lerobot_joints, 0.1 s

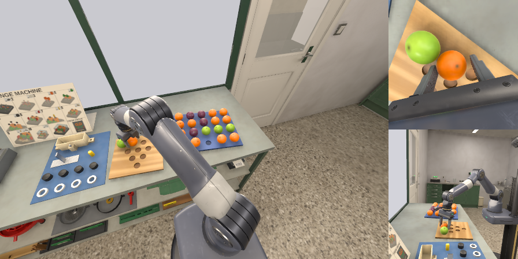R joints -31 63 51 1 60 -15, 596 326 39, 7 6 -100, 71 -70 0, 66. Torso joints 530. Base. Camera 17 132 703, 63 -19 -75, -29 -96 0
{"j1.pos": -30.9, "j2.pos": 62.9, "j3.pos": 51.3, "j4.pos": 1.3, "j5.pos": 60.4, "j6.pos": -15.3, "grip.pos": 60, "t1.pos": 530.1, "forward.pos": 0.0, "left.pos": 0.0, "turn_left.pos": 0.0}

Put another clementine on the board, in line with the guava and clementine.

{"j1.pos": -30.6, "j2.pos": 60.7, "j3.pos": 52.3, "j4.pos": 1.3, "j5.pos": 61.6, "j6.pos": -15.6, "grip.pos": 60, "t1.pos": 530.3, "forward.pos": -0.1, "left.pos": 0.1, "turn_left.pos": 0.0}
